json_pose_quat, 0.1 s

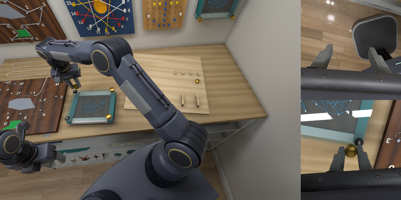R 617 2 98, 0 0 -100, 32 95 0, 24. L 311 201 121, 0 0 -100, -35 -94 0, 72. Base. Head -36 58. Camera 29 -39 690, 43 -31 -85, -59 -81 0
{"right": {"position": [0.617, 0.002, 0.098], "rotation": [0.002, -0.163, -0.987, -0.002], "gripper": 0.024}, "left": {"position": [0.311, 0.201, 0.121], "rotation": [0.000, -0.984, 0.177, 0.000], "gripper": 0.072}, "base": [0.000, 0.000, 0.000], "head": [-0.627, 1.015]}

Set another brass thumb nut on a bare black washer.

{"right": {"position": [0.617, 0.021, 0.093], "rotation": [0.002, -0.099, -0.995, -0.003], "gripper": 0.016}, "head": [-0.625, 1.015]}
